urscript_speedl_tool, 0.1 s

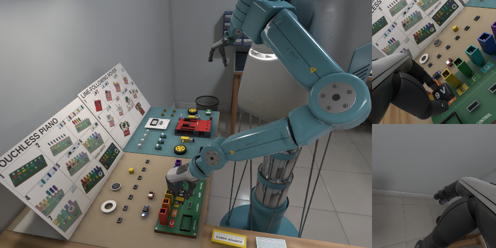R 166 413 1303, 0 100 0, -62 0 78, 96, tips 15 -12 123, 21 106 124, 4 106 125. L -27 573 511, 0 100 1, 97 1 -24, 11, tips 16 -28 125, 16 -64 125, 7 -45 63. Base. Camera 668, -1 53 85, 100 2 0

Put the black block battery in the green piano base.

speedl(in_tool([0.000, 0.000, 0.000, 0.00, 0.00, 0.00]), a=5) # right
rq_move(0) # right
set_thumb([0.000, 0.000, 0.000]) # right
set_index([0.000, 0.000, 0.000]) # right
set_middle([0.000, 0.000, 0.000]) # right
speedl(in_tool([-0.105, 0.062, 0.129, 0.00, 0.03, -0.17]), a=5) # left
rq_move(255) # left
set_thumb([0.000, 0.000, 0.000]) # left
set_index([0.000, 0.000, 0.000]) # left
set_middle([0.000, 0.000, 0.000]) # left
set_base([0.000, 0.000, 0.00])
